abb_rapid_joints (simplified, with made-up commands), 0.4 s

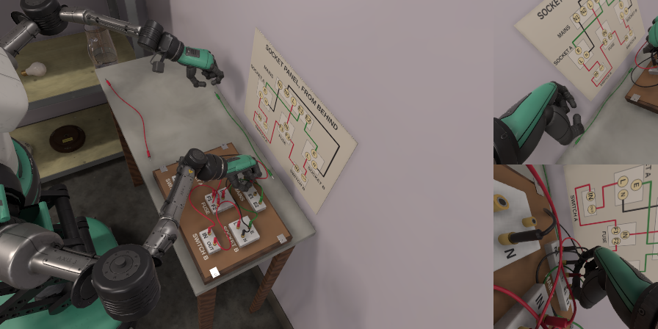R joints 126 51 -122 109 35 -59 46, 653 -245 68, 39 -53 -76, 89 42 16, 0, tips 16 38 105, 21 55 108, 7 45 63, -11 43 56, -22 42 51. L joints 116 43 -93 95 69 -47 38, 667 76 161, 27 -13 -95, -86 41 -30, 6, tips 18 -32 106, 18 -61 108, 6 -44 74, -10 -40 66, -21 -39 60. Torso joints 153. Base. Camera 312 -644 900, 35 46 -82, 87 -48 10
T_ROB_R: MoveAbsJ [126.3,50.6,-121.6,108.7,34.5,-59.0,46.0], v10, fine, tool0;
T_ROB_R: g_MoveTo 0.0;
T_ROB_R: Set_thumb [16.3,37.7,105.3];
T_ROB_R: Set_index [20.8,54.6,107.9];
T_ROB_R: Set_middle [6.8,45.1,62.7];
T_ROB_R: Set_ring [-10.5,43.0,56.2];
T_ROB_R: Set_little [-22.1,42.2,51.1];
T_ROB_L: MoveAbsJ [116.0,42.9,-93.0,95.2,68.9,-47.2,37.9], v10, fine, tool0;
T_ROB_L: g_MoveTo 5.7;
T_ROB_L: Set_thumb [17.6,-31.9,106.4];
T_ROB_L: Set_index [18.3,-61.3,108.0];
T_ROB_L: Set_middle [6.4,-43.9,74.2];
T_ROB_L: Set_ring [-10.0,-40.2,66.5];
T_ROB_L: Set_little [-21.5,-38.9,59.9];
Set_torso [152.7];
Set_base [0.0,0.0,0.0];

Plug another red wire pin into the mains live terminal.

T_ROB_R: MoveAbsJ [125.9,50.4,-122.5,108.4,33.9,-58.6,46.7], v20, fine, tool0;
T_ROB_R: g_MoveTo 0.3;
T_ROB_R: Set_thumb [19.7,47.9,100.5];
T_ROB_R: Set_index [20.8,43.4,101.7];
T_ROB_R: Set_middle [6.8,45.2,62.7];
T_ROB_R: Set_ring [-10.7,43.2,56.1];
T_ROB_R: Set_little [-21.5,41.8,51.2];
T_ROB_L: MoveAbsJ [116.1,42.7,-93.0,94.9,69.0,-47.2,37.7], v10, fine, tool0;
T_ROB_L: g_MoveTo 5.8;
T_ROB_L: Set_thumb [17.6,-31.8,106.4];
T_ROB_L: Set_index [18.3,-61.2,108.0];
T_ROB_L: Set_middle [6.4,-44.0,74.2];
T_ROB_L: Set_ring [-10.0,-40.2,67.0];
T_ROB_L: Set_little [-21.4,-39.1,60.3];
Set_base [0.0,0.2,0.0];
